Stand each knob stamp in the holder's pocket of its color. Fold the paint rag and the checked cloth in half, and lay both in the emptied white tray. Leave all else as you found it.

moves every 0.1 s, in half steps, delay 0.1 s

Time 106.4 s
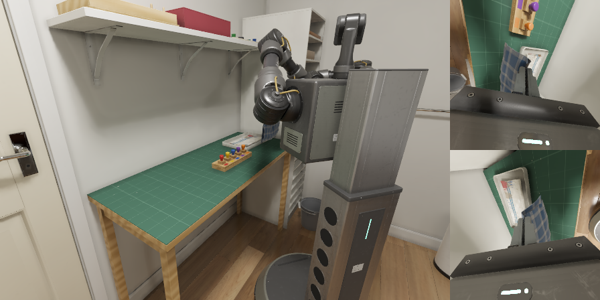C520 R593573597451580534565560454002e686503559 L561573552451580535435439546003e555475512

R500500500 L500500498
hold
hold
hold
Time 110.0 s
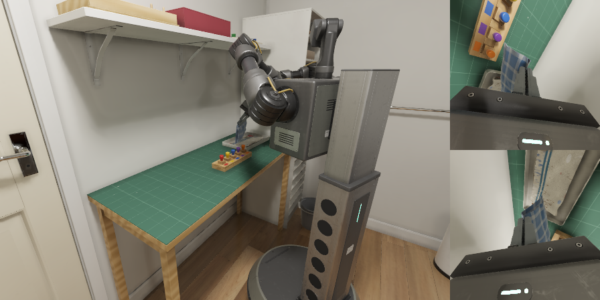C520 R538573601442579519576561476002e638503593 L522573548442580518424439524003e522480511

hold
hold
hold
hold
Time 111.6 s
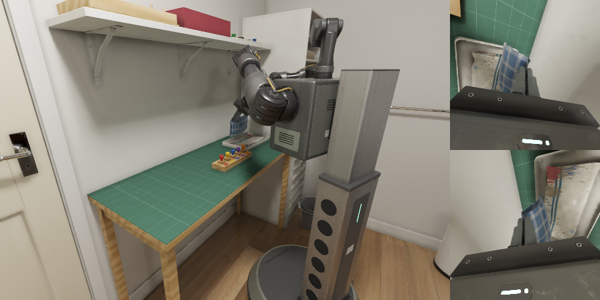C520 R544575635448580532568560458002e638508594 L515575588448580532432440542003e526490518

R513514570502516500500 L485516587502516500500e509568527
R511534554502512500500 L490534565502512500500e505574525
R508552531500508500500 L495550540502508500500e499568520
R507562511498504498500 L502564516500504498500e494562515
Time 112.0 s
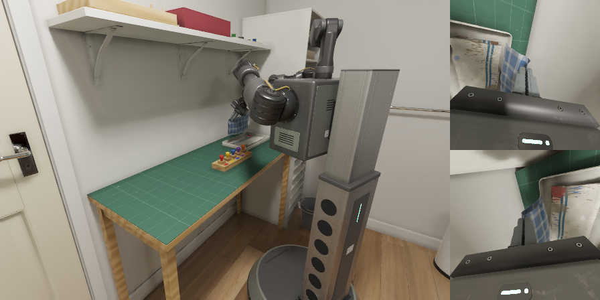C520 R546580648452580537563560452002e634511594 L513580604452580536436440549003e527505523

R510562497499502496500 L506564499498502498500e491552511
R520556484499500496500 L518558484497500496500
R531552476497500496500 L529552476497500496500
R538544471497500496500 L538544471497500496500
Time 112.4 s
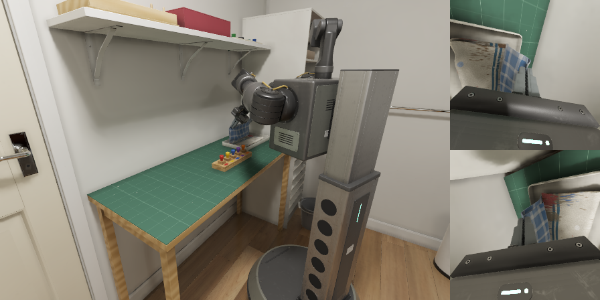C520 R549593647454581536564558450002e634518595 L515592603455582535435442550003e526515525

R540540469497500496500 L541542467497500496500
R541540467497500496500 L541540467
R541542467497500496500e534508502 L541542467497500496500
R540542469497500496500 L538542469497500496500
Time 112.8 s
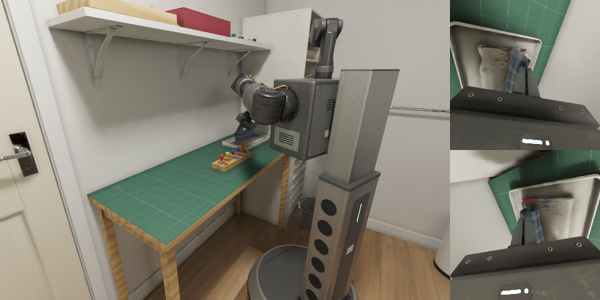C520 R557601640457584534566555449002e641522597 L524601597457583534434445551003e525519526

R538540473497500496500 L536542472497500496500
R536544472495502495500 L536544472497500496500
R532544474497502496500 L534544474497500496500
R525540479497500496500 L525540479497500496500
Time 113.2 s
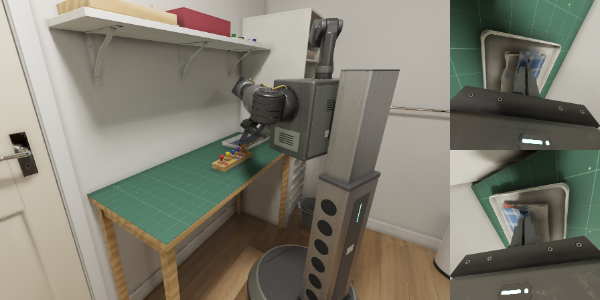C520 R565610634460586532568551447002e647524597 L531610591459586532432448553003e526523526

R518532486 L516532486496500498500
R509518493498500498500 L507520491
hold
R500500500
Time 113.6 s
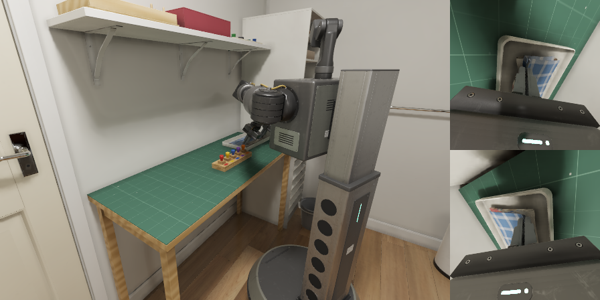C520 R568616632461587531569549447002e649528597 L534616588461587530432450554003e527528527

hold
L500498500
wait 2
L498498500
hold
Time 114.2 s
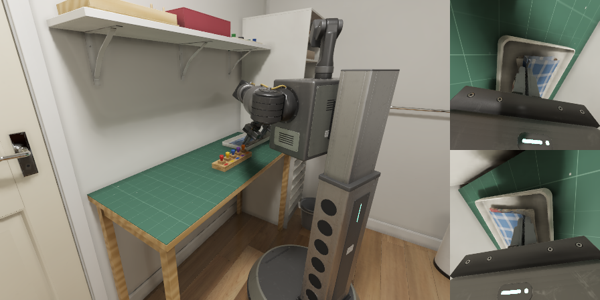C520 R568616632461587531569549447002e649528597 L534616588461587530432450554003e527528527

hold
L500500500
hold
R500500500500500500520 L500500500500500498519
hold
L500500500500500500500
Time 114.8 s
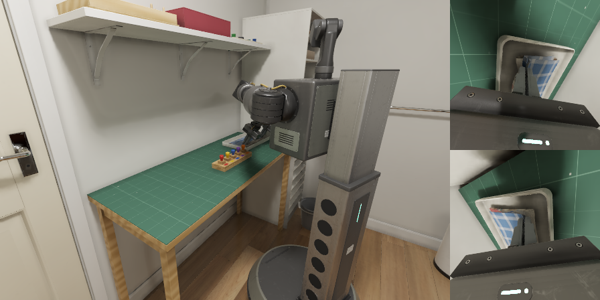C520 R568616632461587531569549447002e649528597 L534616588461587530431451553004e527527527

hold
hold
hold
R502492496 L501492496e502488500
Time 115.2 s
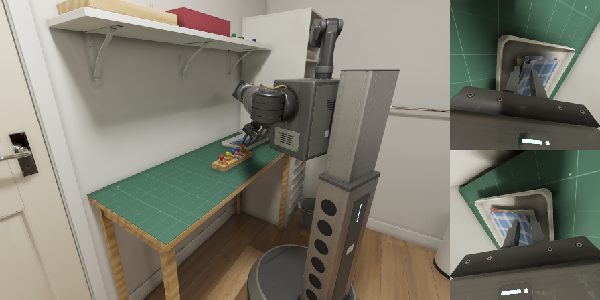C520 R568616632461587531569549446022e649528597 L534616588461587530431451554022e527528527

R505478495 L505480495
R509464493 L509466493
R509458491 L511458491
R507452495 L507450495
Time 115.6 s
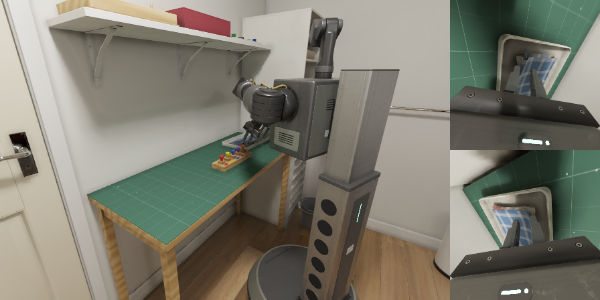C520 R570611631461587531569549446022e651525597 L536611587461587531432451554022e527524527

R500446498 L500446498
R491442511500500500538e497462496 L485444504500500500538
R481446526e476464497 L470446512
R471450537 L457450517
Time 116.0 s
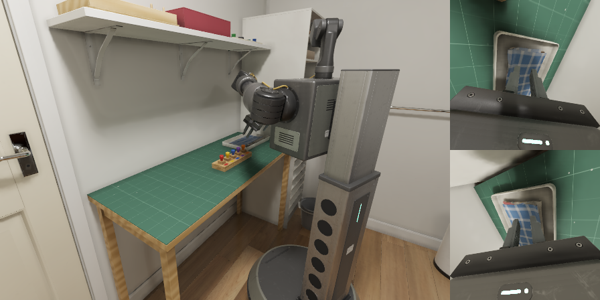C520 R569600632461587531568550447022e653519596 L535600588461587531432450553029e526517526

R469450540 L451450520
R473458537 L458458515
R480466528 L468468510
R488480515 L481480506
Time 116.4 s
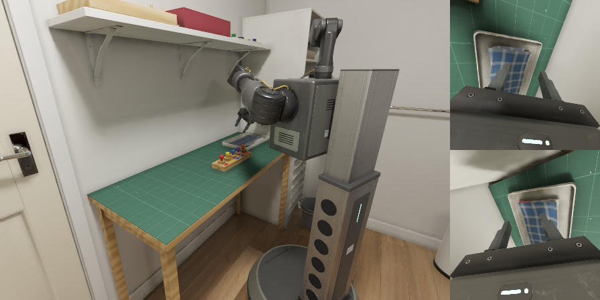C520 R563591640461587530569549447060e646514596 L526591591461587531431451553060e521511524

R497492506 L492490503
R500498502
hold
hold
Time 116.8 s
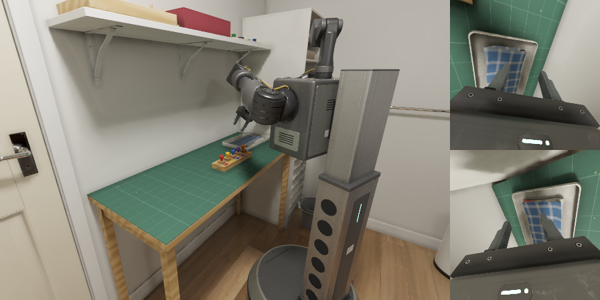C520 R563589641461587531569549447060e644513595 L524589592461587531431451553060e520509523

hold
hold
L498502500
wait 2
L500500498
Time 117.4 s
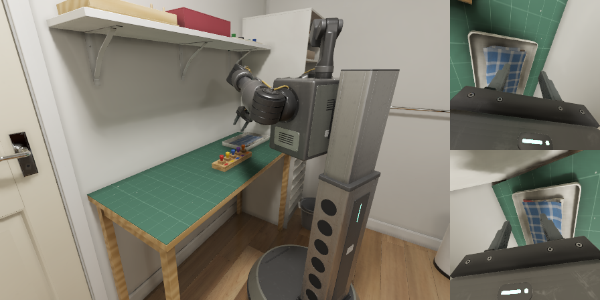C520 R562589641461587531569549447060e644513595 L524589592461587531431451553060e519509523

hold
hold
hold
hold
hold
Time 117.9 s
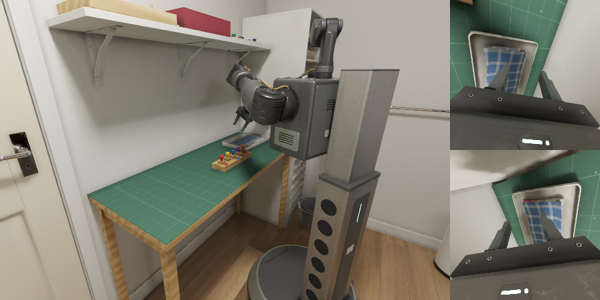C520 R563589641461587531569549447060e644513595 L524589592461587531431451553060e519509523

hold
hold
hold
hold
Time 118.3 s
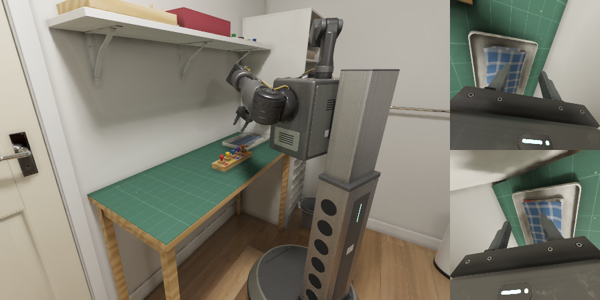C520 R563589641461587531569549447060e644513595 L524589592461587531431451553060e519509523

done
